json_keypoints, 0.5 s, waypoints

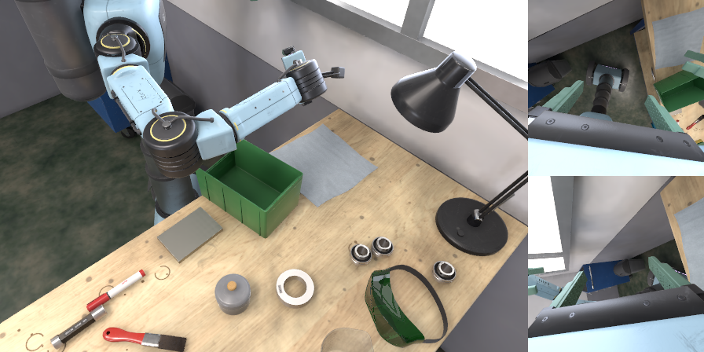R 440 -240 251, 9 86 -50, 30 -50 -81, 110. L 355 -39 398, 0 0 -100, 0 -100 0, 110. Camera 237 -1047 804, 10 65 -76, 99 -15 0
{"right": {"points": [428.8, -343.7, 311.2, 420.3, -207.7, 303.8, 458.9, -273.1, 198.3]}, "left": {"points": [354.7, -38.9, 518.4, 354.6, -103.9, 398.4, 354.7, 26.1, 398.4]}}

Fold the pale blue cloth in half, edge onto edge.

{"right": {"points": [452.7, -339.6, 282.9, 424.4, -232.0, 203.9, 477.4, -337.1, 148.7]}, "left": {"points": [354.6, -38.9, 518.4, 354.5, -104.1, 398.5, 354.6, 25.9, 398.3]}}
